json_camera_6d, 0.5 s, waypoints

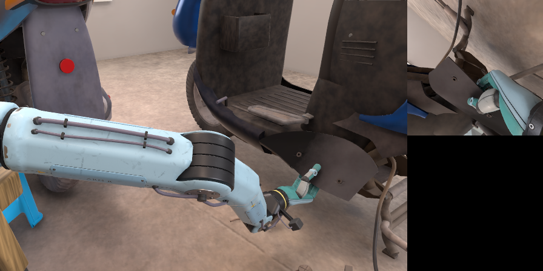R 326 101 993, 57 -81 11, 60 50 62, 5, tips 16 35 124, 21 55 126, 5 54 125, -12 52 121, -27 51 109. Camera 744, -1 -91 -41
{"arm": {"position": [0.326, 0.101, 0.993], "rotation": [0.563, 0.289, -0.774, 0.598, 0.505, 0.623], "gripper": 0.005, "thumb": [0.016, 0.035, 0.124], "index": [0.021, 0.055, 0.126], "middle": [0.005, 0.054, 0.125], "ring": [-0.012, 0.052, 0.121], "little": [-0.027, 0.051, 0.109]}}

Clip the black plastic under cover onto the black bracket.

{"arm": {"position": [0.332, 0.098, 0.995], "rotation": [0.555, 0.284, -0.782, 0.604, 0.509, 0.613], "gripper": 0.000, "thumb": [0.016, 0.076, 0.102], "index": [0.019, 0.031, 0.113], "middle": [0.005, 0.047, 0.122], "ring": [-0.012, 0.047, 0.119], "little": [-0.026, 0.051, 0.108]}}
